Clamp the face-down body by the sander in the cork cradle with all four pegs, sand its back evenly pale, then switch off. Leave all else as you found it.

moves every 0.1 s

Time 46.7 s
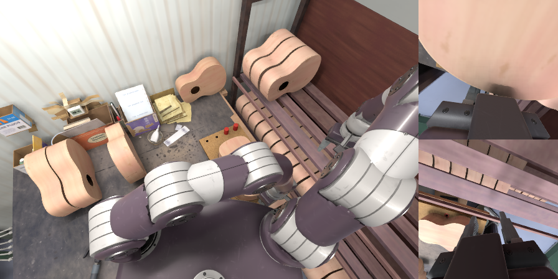C559 R607662332499600501583501445050e578550298 L555707299499600500580500560030e519590287

L501493496
L500482497500500500500
L499470498
L499458499
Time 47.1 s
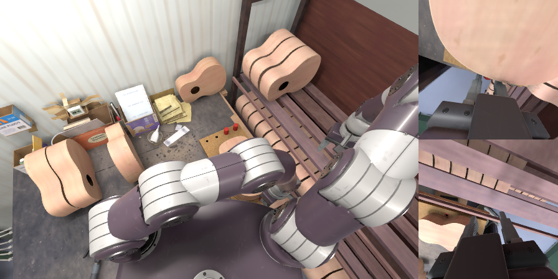C559 R607661332499600501583501445050e578550298 L555700299500600500580500560030e518584286

L498452501
L493452511
L488456522
L483467534
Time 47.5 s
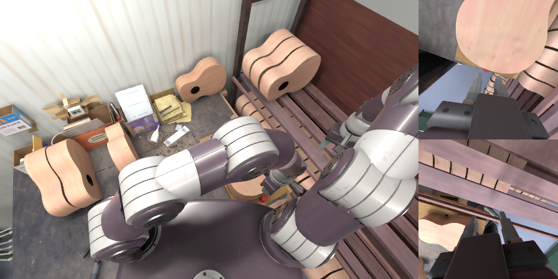C559 R607661332499600501583501445050e578550298 L553679305500600500580500560030e511569287

L479478542
L477484546
R498499500 L476485547500500500500
R493499504500501500500 L473486544500502500500
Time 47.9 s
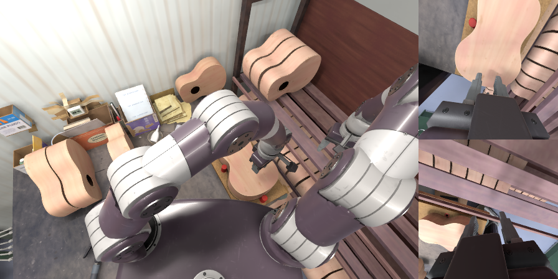C559 R607662332499600501583501444050e578550298 L543672324501600500580500559030e503565296

R486500509500502500500 L468486541500504500500
R480501514500503500500 L461486536501506500500
R476501517500504500500 L456487530501508500500
R473501519500504500500 L453489524501511501500
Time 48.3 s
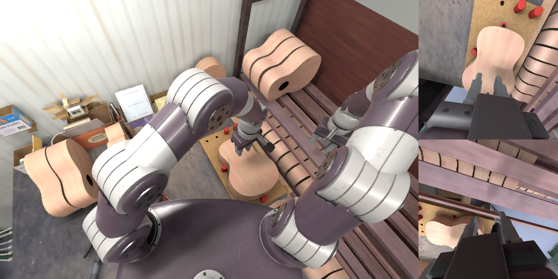C559 R600662337499600500581501441050e574550301 L530668337501600500585499553030e493560303

R472501521500504500500 L450490519500512501500
R472501521501505500500 L448491516500513501500
R472501521501505500500 L447491514501513501500
R471501522501504500500 L447491513501513501500
